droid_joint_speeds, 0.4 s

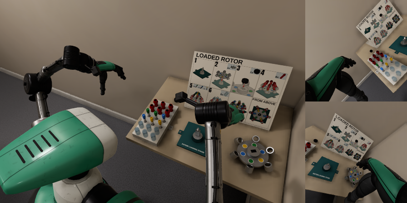R joints 16 124 41 101 113 -79 32, 521 -291 256, 0 0 -100, 100 0 0, 96, tips 15 -12 123, 21 106 124, 4 106 125, -13 107 122, -28 104 102. L joints 158 54 -81 112 101 -103 60, 453 165 263, 0 0 -100, -100 0 0, 96, tips 15 12 123, 21 -106 124, 4 -106 125, -13 -107 122, -28 -104 102. Torso joints 79. Base. Camera 149 -423 806, 44 52 -73, 66 -74 -12

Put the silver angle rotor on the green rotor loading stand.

[0.02, 0.00, 0.00, 0.01, 0.00, -0.01, 0.01, 0.00, 0.000, 0.000, 0.000, 0.000, 0.000, 0.000, 0.000, 0.000, 0.000, 0.000, 0.000, 0.000, 0.000, 0.000, 0.000, 0.01, 0.01, 0.01, 0.01, 0.01, -0.01, 0.00, 0.00, 0.000, 0.000, 0.000, 0.000, 0.000, 0.000, 0.000, 0.000, 0.000, 0.000, 0.000, 0.000, 0.000, 0.000, 0.000, 0.000, 0.103, -0.088, 0.126]
